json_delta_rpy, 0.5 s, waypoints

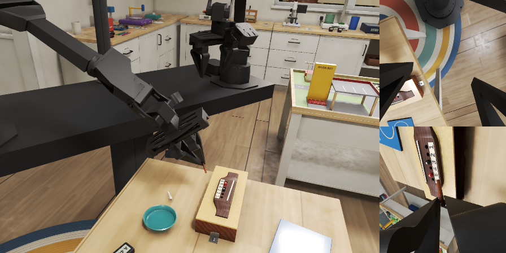R 490 -48 867, 28 57 -78, -54 -57 -61, 6. L 342 96 1009, -7 1 -100, -2 100 2, 66. Camera 890 -382 1228, -71 53 -47, 58 81 4

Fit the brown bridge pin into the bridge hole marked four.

{"right": {"position": {"x": 34.1, "y": 18.8, "z": 3.4}, "rotation": {"roll": 19.6, "pitch": 32.6, "yaw": -25.7}, "grip": 0.02}, "left": {"position": {"x": -0.1, "y": 0.1, "z": 0.2}, "rotation": {"roll": 0.1, "pitch": 0.1, "yaw": 0.0}}}
